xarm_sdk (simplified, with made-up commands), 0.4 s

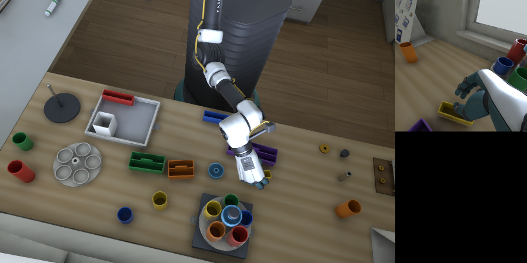R 641 -377 833, 22 46 -86, 90 -44 -1, 14, tips 15 32 124, 23 61 125, 6 61 125, -10 40 66, -21 39 60. Base. Camera 749 -797 1737, -35 32 -88, 54 84 8
arm.set_servo_cartesian([641.2, -376.6, 832.6, -179.6, -30.8, 63.9])
arm.set_gripper_position(122)
arm.move_thumb(15.2, 32.5, 124.3)
arm.move_index(23.4, 61.4, 125.5)
arm.move_middle(6.5, 61.0, 124.9)
arm.move_ring(-9.8, 40.2, 66.1)
arm.move_little(-21.3, 38.9, 59.8)
base.move(0.0, 0.0, 0.0)

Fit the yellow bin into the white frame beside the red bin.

arm.set_servo_cartesian([640.0, -378.1, 809.7, -180.3, -31.0, 64.3])
arm.set_gripper_position(124)
arm.move_thumb(15.2, 32.1, 123.9)
arm.move_index(23.5, 61.2, 125.6)
arm.move_middle(6.5, 61.1, 125.0)
arm.move_ring(-9.9, 39.8, 66.1)
arm.move_little(-21.0, 38.8, 60.1)
base.move(0.0, -0.1, 0.0)
